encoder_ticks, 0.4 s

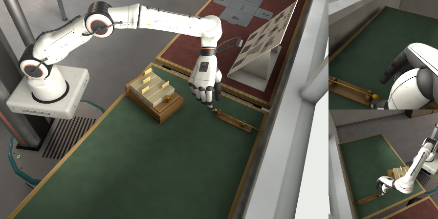R joints -9 49 50 -76 102 104, 823 -59 830, 40 -16 -90, -38 -92 0, 23, tips 21 35 177, 22 98 178, 8 61 105, -14 57 94, -30 55 85. Torso joints 289. Base. Camera 635 -710 1567, -2 62 -79, 99 11 7
1944,2602,2620,1187,3214,3233,23,21,35,177,22,98,178,8,61,105,-14,57,94,-30,55,85,289,0,0,2048

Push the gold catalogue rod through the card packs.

1946,2619,2643,1202,3173,3278,23,22,35,176,22,98,178,8,62,105,-14,57,94,-30,55,84,289,0,0,2048
